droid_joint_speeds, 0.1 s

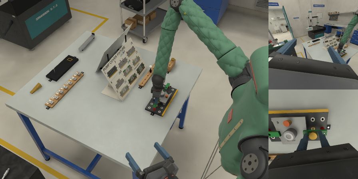R joints -55 140 -2 124 -106 21 -100, 526 -442 84, 0 0 -100, 15 99 0, 37. L joints 30 45 22 142 -89 71 -8, 526 306 693, 65 -76 -7, -74 -61 -30, 110. Torso joints 888. Base. Camera 468 743 1491, 12 -66 -74, -99 -15 -3

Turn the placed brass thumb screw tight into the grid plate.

[0.00, 0.01, -0.01, 0.00, 0.03, -0.02, -0.05, 0.67, 0.00, 0.00, -0.01, 0.00, 0.00, 0.00, 0.00, 0.00, 0.000, 0.000, 0.000, 0.00]
